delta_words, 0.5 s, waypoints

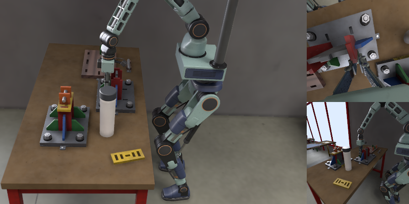R -138 1010 1556, -1 100 -1, 9 0 -100, 9. Base. Camera 1839, 6 56 82, 99 -10 0

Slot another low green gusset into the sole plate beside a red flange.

R down 17 tipaway 0 close 9 B500500500
